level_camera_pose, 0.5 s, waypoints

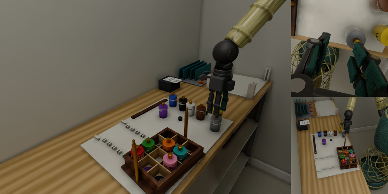R 276 384 638, -2 100 -1, 75 2 66, 44. Base. Camera 1390, -3 44 90, 100 6 0
R569596410498600499575502566044 B500500500

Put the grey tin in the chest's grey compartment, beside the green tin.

R574601419499600500575501566044
